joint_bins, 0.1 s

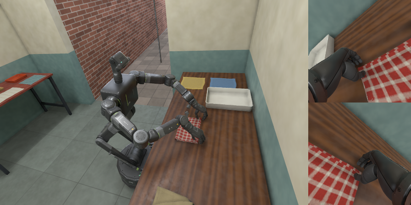R joints 73 28 -76 80 43 -65 57, 627 -112 24, 0 6 -100, 100 0 0, 29, tips 14 25 124, 21 68 125, 4 69 125, -13 70 122, -28 71 109. L joints 75 29 -80 81 44 -64 59, 625 118 23, -1 -5 -100, -100 0 1, 29, tips 15 -25 124, 21 -69 125, 4 -69 125, -13 -69 122, -28 -71 109. Torso joints 253. Base. Camera 709 -959 986, -33 74 -58, 94 31 -13

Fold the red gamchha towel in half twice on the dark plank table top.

129 126 128 123 129 130 125 91 129 127 128 128 128 128 128 129 128 128 130 128 128 128 128 129 126 129 123 129 130 125 91 128 129 128 128 127 128 128 127 128 128 127 128 128 127 128 128 128 128 128
